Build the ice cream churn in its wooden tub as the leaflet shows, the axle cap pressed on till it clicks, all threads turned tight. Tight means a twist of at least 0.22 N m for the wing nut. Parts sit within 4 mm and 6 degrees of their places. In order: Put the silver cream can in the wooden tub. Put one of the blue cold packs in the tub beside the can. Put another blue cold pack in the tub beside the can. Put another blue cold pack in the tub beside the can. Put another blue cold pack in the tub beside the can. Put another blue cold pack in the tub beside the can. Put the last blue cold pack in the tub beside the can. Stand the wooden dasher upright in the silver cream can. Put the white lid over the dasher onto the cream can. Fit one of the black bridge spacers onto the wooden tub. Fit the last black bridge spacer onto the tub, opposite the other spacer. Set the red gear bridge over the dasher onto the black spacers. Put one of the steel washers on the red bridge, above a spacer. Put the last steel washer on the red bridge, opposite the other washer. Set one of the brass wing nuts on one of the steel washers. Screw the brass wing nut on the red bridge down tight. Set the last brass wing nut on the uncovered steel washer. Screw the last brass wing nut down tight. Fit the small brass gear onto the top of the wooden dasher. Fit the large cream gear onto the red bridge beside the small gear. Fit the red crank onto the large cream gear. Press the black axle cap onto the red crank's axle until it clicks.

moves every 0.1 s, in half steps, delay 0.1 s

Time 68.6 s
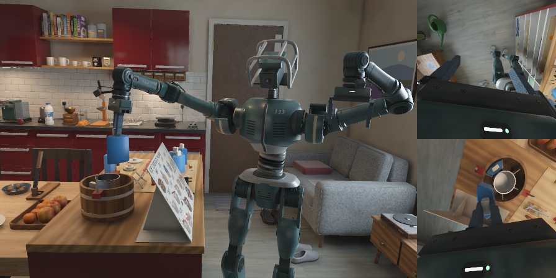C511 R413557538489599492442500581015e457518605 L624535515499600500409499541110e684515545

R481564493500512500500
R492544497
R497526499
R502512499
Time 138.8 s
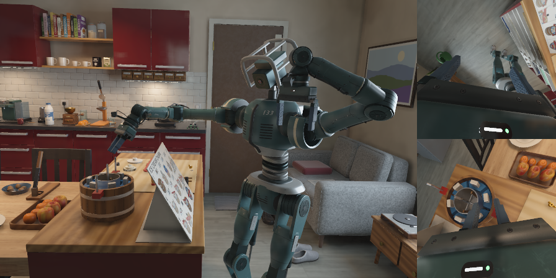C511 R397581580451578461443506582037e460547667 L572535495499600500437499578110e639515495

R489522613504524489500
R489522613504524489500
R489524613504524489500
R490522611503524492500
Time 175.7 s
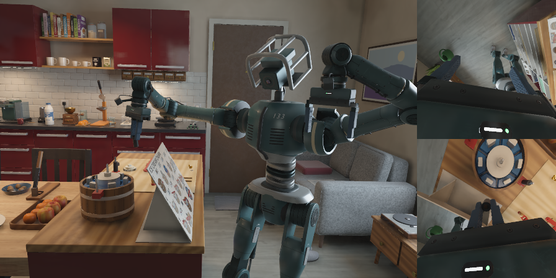C511 R426561551487599494434496575019e455537617 L588535466499600500427499569110e654515475

R445514415493550510500
R446514413493550510500
R446520413491550509500
R448526416491548509500
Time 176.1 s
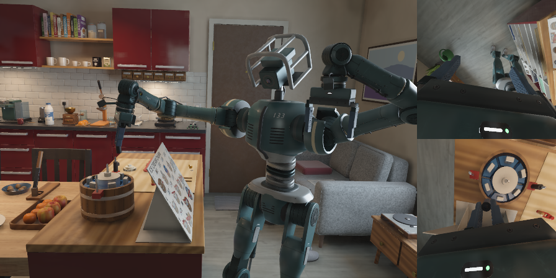C511 R414564532479598497467496594019e457535595 L588535466499600500427499569110e654515475

R454536431493540510500
R464540446493530508500
R479538470495518504500
R492530488
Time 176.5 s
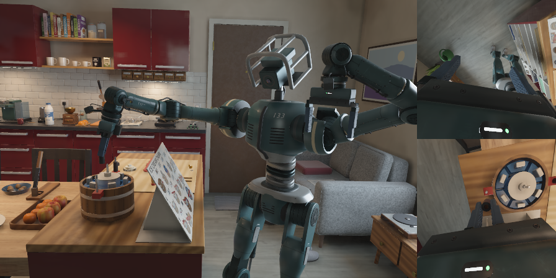C511 R406570519473596499493499600019e462535580 L588535466499600500427499569110e654515475

R496518497498502501500
hold
R500502500
hold
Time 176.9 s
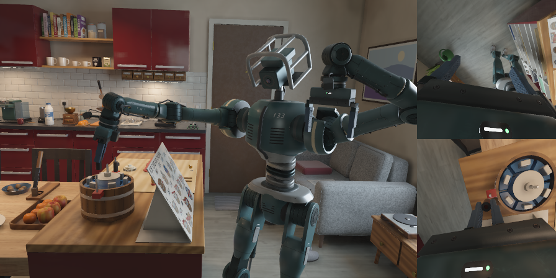C511 R405574518472596499496500600019e463536578 L588535466499600500427499569110e654515475

hold
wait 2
R488512508501500497500
R478524515
R481528511501500497500
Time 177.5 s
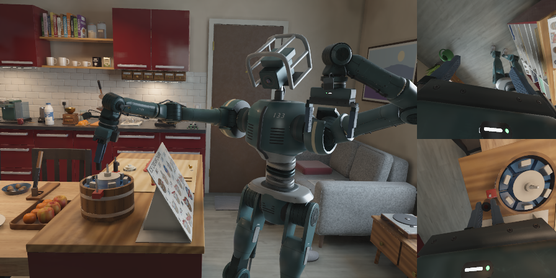C511 R404575519473596499496500600019e463537577 L588535466499600500427499569110e654515475

R490524507
R498518501
R500516500
R500524500
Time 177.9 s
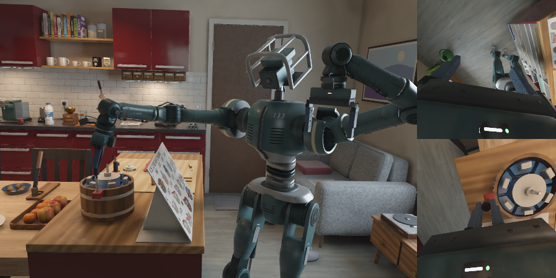C511 R401580520474597500496499600019e463539577 L588535466499600500427499569110e654515475

R500536500
R500544500
R500550500
R500546500
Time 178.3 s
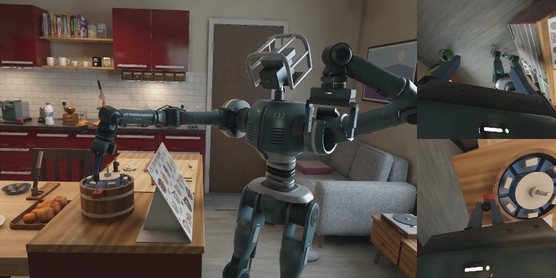C511 R401588520474597500496499600019e463543578 L588535466499600500427499569110e654515475

R500540500
R500526500
R500514500
R500506500
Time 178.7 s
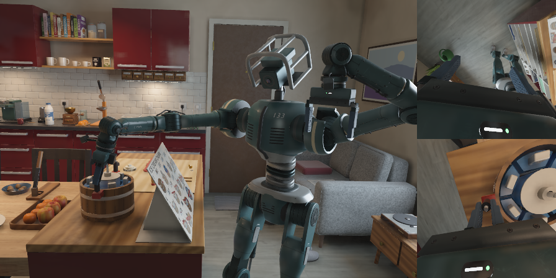C511 R401596520474597500496499600019e462547579 L588535466499600500427499569110e654515475

hold
hold
R500500500500500500510
hold
